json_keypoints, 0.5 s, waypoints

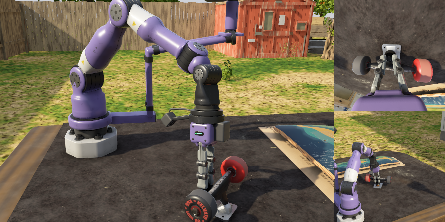R 315 258 58, 18 -2 -98, -75 65 -15, 14. Camera 833 111 371, -94 12 -30, 13 99 0
{"arm": {"points": [293.3, 260.4, 175.8, 328.3, 246.7, 60.5, 302.5, 268.9, 55.2]}}

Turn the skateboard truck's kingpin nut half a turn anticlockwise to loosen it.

{"arm": {"points": [291.8, 262.3, 164.3, 323.2, 247.4, 48.7, 301.5, 263.8, 43.9]}}
